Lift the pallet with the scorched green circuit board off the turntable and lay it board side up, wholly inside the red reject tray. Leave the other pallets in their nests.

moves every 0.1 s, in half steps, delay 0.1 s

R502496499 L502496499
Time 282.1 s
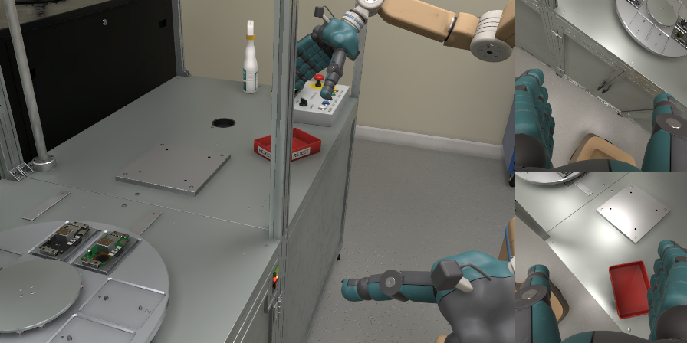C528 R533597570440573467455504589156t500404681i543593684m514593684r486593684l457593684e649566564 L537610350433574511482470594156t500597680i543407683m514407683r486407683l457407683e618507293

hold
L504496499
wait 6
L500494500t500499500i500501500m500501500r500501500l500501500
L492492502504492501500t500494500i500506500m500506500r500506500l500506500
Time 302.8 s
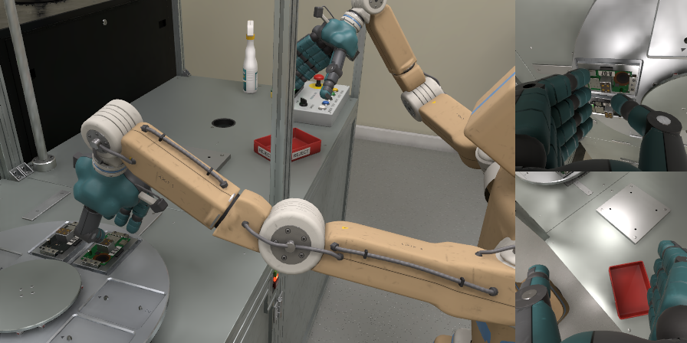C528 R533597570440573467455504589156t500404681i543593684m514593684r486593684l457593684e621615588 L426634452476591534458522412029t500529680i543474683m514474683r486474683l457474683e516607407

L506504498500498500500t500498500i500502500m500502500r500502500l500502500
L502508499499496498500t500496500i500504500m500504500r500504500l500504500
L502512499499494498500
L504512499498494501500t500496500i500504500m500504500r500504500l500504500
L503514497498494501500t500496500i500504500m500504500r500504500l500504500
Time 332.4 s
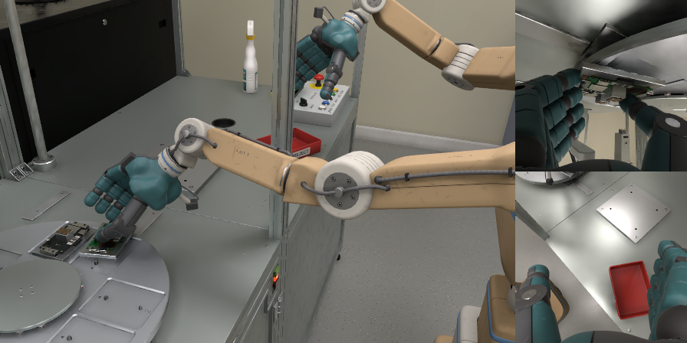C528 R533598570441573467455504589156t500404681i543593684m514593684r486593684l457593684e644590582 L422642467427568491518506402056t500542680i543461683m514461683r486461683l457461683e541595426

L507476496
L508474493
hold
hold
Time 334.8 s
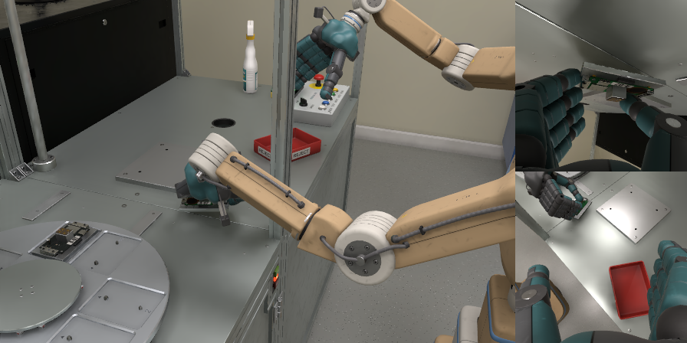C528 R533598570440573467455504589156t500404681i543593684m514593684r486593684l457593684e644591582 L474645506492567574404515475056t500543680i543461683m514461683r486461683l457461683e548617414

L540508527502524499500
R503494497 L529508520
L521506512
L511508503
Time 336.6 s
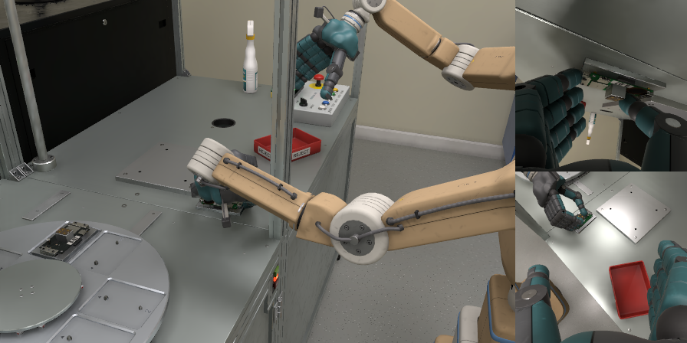C528 R533597570440573467455504589156t500404681i543593684m514593684r486593684l457593684e644591582 L483650514509567574402518495054t500541679i543462683m514462683r486462683l457462683e547612419

Lt500492500
hold
L503498497t500494500i500503500m500502500r500502500l500502500
Lt500498499i500501500m500501500r500501500l500501500
Lt500501499i500499500m500499500r500499500l500499500
Lt500502499i500499500m500499500r500499500l500499500
Lt500502500i500498500m500498500r500498500l500498500
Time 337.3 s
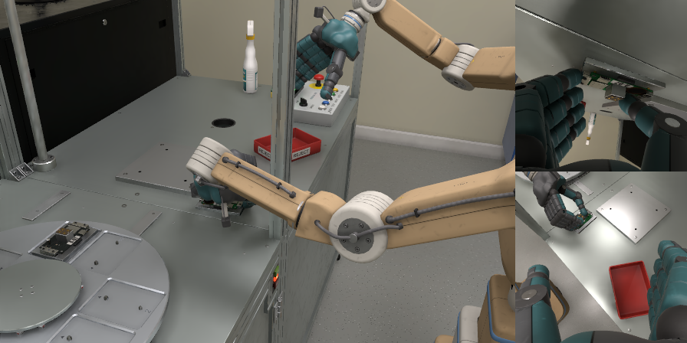C528 R533597570440573467455504589156t500404681i543593684m514593684r486593684l457593684e644591582 L483650514509567574402519495055t500542680i543461683m514461683r486461683l457461683e546611420

Lt500503500i500497500m500497500r500497500l500497500
Lt500506500i500493500m500494500r500494500l500494500
Lt500514500i500486500m500488500r500488500l500488500
Lt500516500i500487500
Lt500517500i500492500
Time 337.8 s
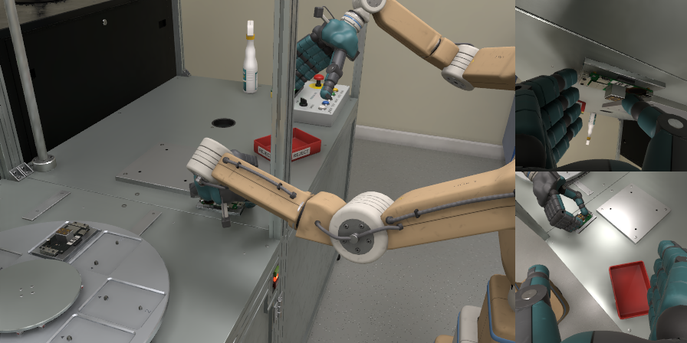C528 R533597570440573467455504589156t500404681i543593684m514593684r486593684l457593684e644591582 L483650514509567574402519495069t500548680i543453683m514453683r486453683l457453683e547611420

Lt500514500
Lt500511500
Lm500499500r500499500l500499500
L503498495
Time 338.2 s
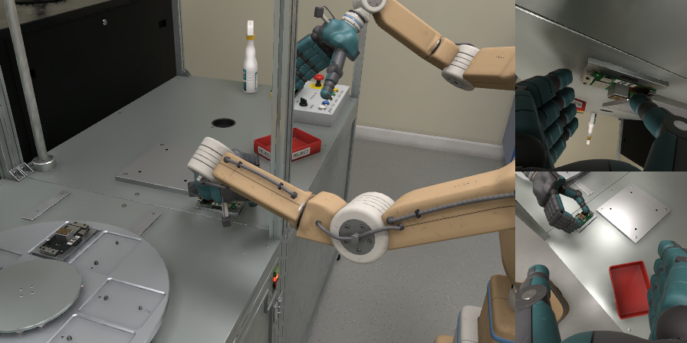C528 R533597570440573467455504589156t500404681i543593684m514593684r486593684l457593684e644591582 L483650514509567574402518495084t500559680i543449683m514449683r486449683l457449683e547611420

Lt500505500
Lt500503501
Lt500502501
Lt500501501
L503498497t500500501
Rt500502500i500498500m500498500r500498500l500498500 L503496497t500499500
R495498497508498499500t500508500i500492500m500492500r500492500l500492500 L503490495t500498500
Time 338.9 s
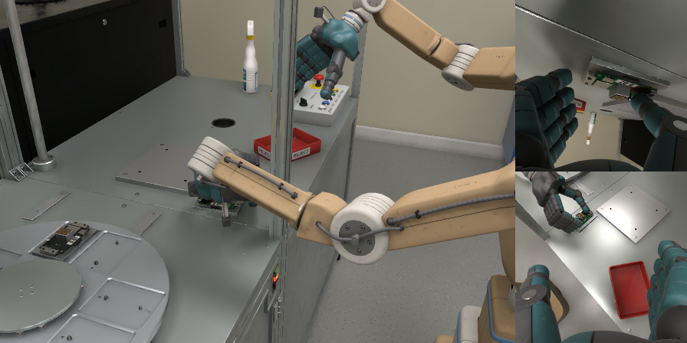C528 R533597570440573467455504589156t500404681i543593684m514593684r486593684l457593684e644591582 L483650514509567574402518495086t500560681i543448683m514448683r486448683l457448683e547612419

R487500494517498501500t500511500i500488500m500488500r500488500l500488500 L503478491t500497500
R477502488526496502500t500511500i500489500m500489500r500489500l500489500 L500448481t500496500
R473506488534496502500t500510499i500489500m500489500r500489500l500489500 L498424467500498500500
R467506488539494502500t500509499i500489500m500489500r500489500l500489500 L481420435502480499500
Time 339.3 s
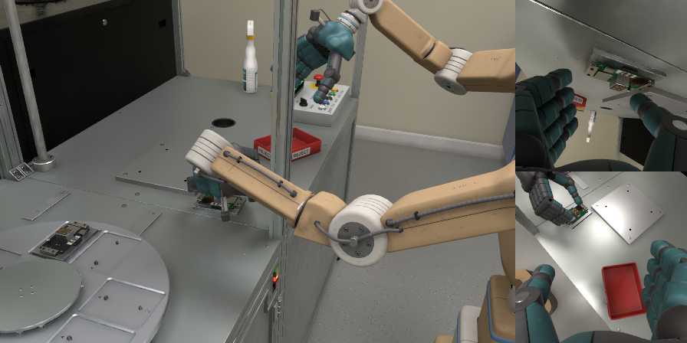C528 R529599569441577476453491588141t500415681i543581684m514581684r486581684l457581684e639593581 L482643511508567574402518495084t500558681i543448683m514448683r486448683l457448683e546612418

R464506486539492502500t500510499i500489499m500489499r500489499l500489499 L465432404502462499500
R461506483541490504500t500510499i500490499m500490499r500490499l500490499 L456440388501456497500
R453508479547486504500t500511500i500489500m500489500r500489500l500489500 L459442391502456499500
R446512475553480502500t500511500i500488500m500488500r500488500l500488500 L465448391502456499500
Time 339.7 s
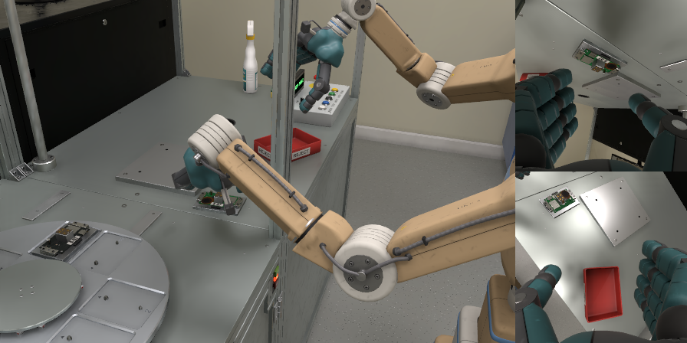C528 R522601567440580493449469580120t500424681i543570683m514569683r486569683l457569683e625601574 L476631495492567574406518473083t500557681i543448683m514448683r486448683l457448683e546618406

R442514468554472499500t500511500i500487500m500487500r500487500l500487500 L479458387502456499500
R440516463551468496500t500511500i500488500m500488500r500488500l500488500 L491466381500456500500
R440518458547464496500t500511500i500488500m500488500r500488500l500488500 L502472375500458500500
R440520456544460494500t500511500i500488500m500488500r500488500l500488500 L506474374500458500500
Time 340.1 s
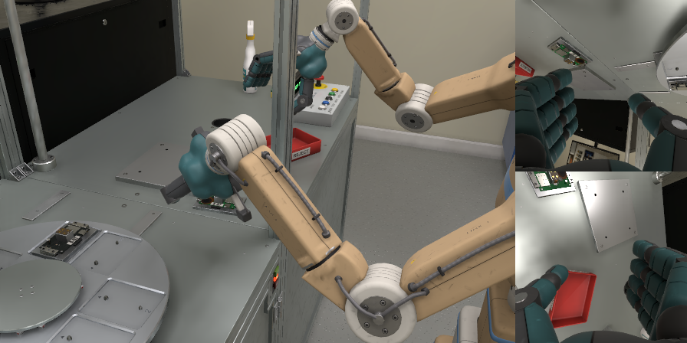C528 R507605561439579512434442547092t500436681i543554683m514554683r486554683l457554683e608611557 L470621467465567566422518440083t500557681i543448683m514448683r486448683l457448683e548624389

R439522454542456493500t500511500i500490500m500490500r500490500l500490500 L509478376500458500500
R441522452539454492500t500511500i500495500m500495500r500495500l500495500 L507478376500458500500
R439524448537450492500t500512500i500496500m500496500r500496500l500496500 L507478376499458498500
R441528445537448490500t500503500 L505478383499460498500
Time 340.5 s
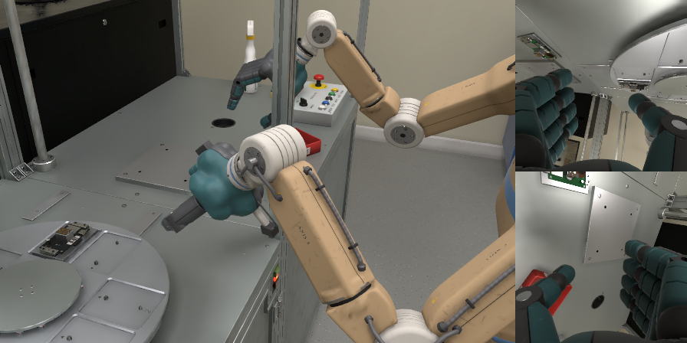C528 R494610551439578515421438504072t500447681i543544684m514544684r486544684l457544684e596615541 L471617441446566552444518419083t500557681i543448683m514448683r486448683l457448683e553627368

R442530443537446490500i500499500m500499500r500499500l500499500 L504482408500468500500
R445534440534442487500t500504500i500499500m500499500r500499500l500499500 L503486436500478500500
R449536439531440486500t500507499i500497500m500497500r500497500l500497500 L502490468
R456538441528440483500t500501500i500499500m500499500r500499500l500499500
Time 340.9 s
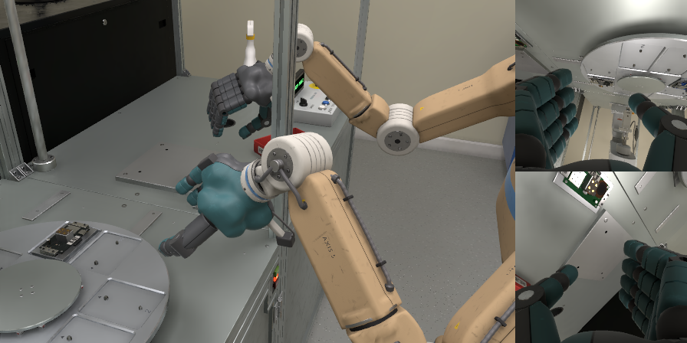C528 R481617538442581510425451456066t500451681i543543684m514543684r486543684l457543684e588614529 L471614423437567540462519409083t500557681i543448683m514448683r486448683l457448683e556622350

R468540439524440478500t500501500
R478538438521440474500t500501500i500501500m500501500r500501500l500501500
R493538439517442469500 L504496501500498500500
R505536444512446467500
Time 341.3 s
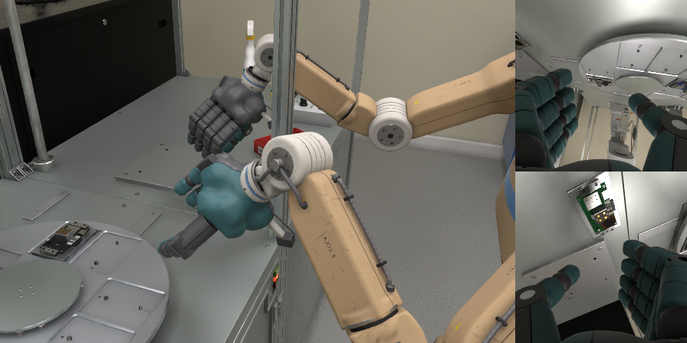C528 R474626525455589502446474420063t500453680i543542684m514542684r486542684l457542684e580607520 L471614423437567540463519409083t500557681i543448683m514448683r486448683l457448683e556621349

R514532453509454468500
R519524462506462473500
R521516472503472478500
R517508482501484485500
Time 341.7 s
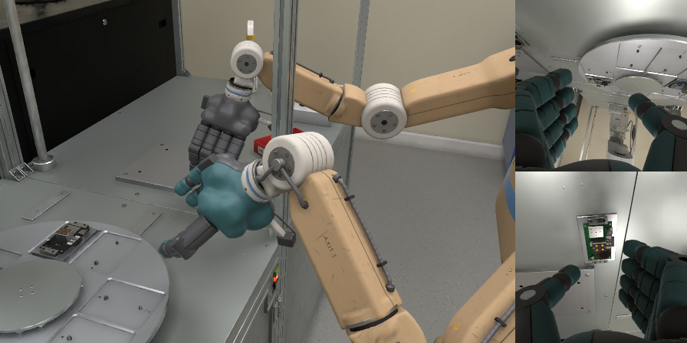C528 R477633515476597497471490405062t500454680i543542684m514542684r486542684l457542684e573596514 L471614423437567539463519409083t500557681i543448683m514448683r486448683l457448683e556622350

R512502492500492494500
hold
hold
hold
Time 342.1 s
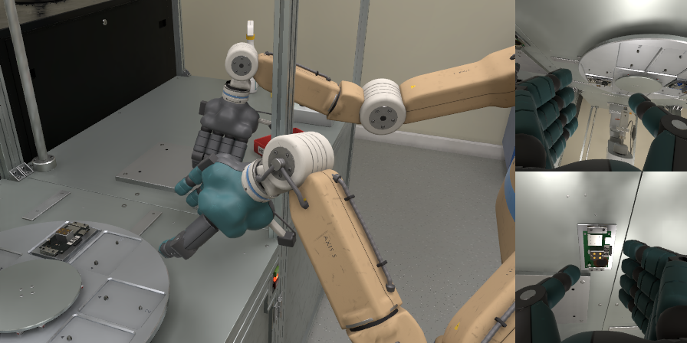C528 R478634514481598497476492403062t500454680i543542684m514542684r486542684l457542684e571593513 L472614423437567539463519409083t500557681i543448683m514448683r486448683l457448683e556622350

L502496499
hold
L501496502
L501496504
hold
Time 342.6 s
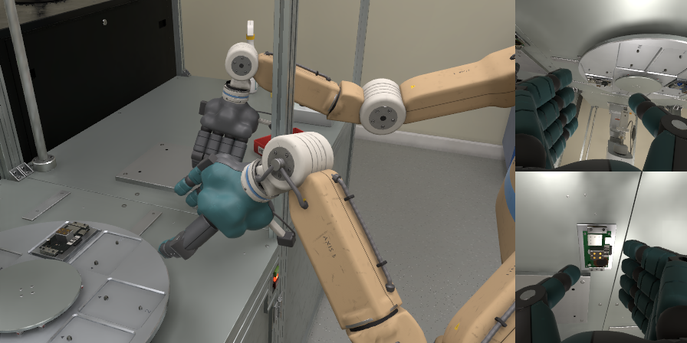C528 R478634514481598496476492403062t500454680i543542684m514542684r486542684l457542684e571593513 L471614423437567539463519409083t500557681i543448683m514448683r486448683l457448683e556621350

hold
R504502501t500501500i500499500m500499500r500499500l500499500
R503506501t500507500i500493500m500493500r500493500l500493500
R503510501t500512500i500488500m500488500r500488500l500488500
